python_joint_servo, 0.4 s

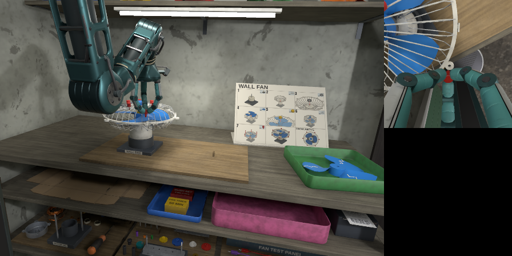R joints -39 5 124 23 -95 152, 324 248 201, 1 0 -100, -24 -97 0, 8, tips 0 -12 151, 11 6 151, -11 6 151. Torso joints 835. Base. Camera 13 -514 370, 53 81 -27, 84 -54 5
arm.servo_j([-0.673, 0.087, 2.172, 0.399, -1.663, 2.646])
arm.gripper.move(0.008)
arm.move_thumb(0.000, -0.012, 0.151)
arm.move_index(0.011, 0.006, 0.151)
arm.move_middle(-0.011, 0.006, 0.151)
torso.move(0.835)
base.move(0.000, 0.000, 0.000)

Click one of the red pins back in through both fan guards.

arm.servo_j([-0.672, 0.059, 2.149, 0.387, -1.617, 2.629])
arm.gripper.move(0.029)
arm.move_thumb(0.000, 0.016, 0.132)
arm.move_index(-0.023, -0.014, 0.121)
arm.move_middle(0.022, -0.012, 0.122)
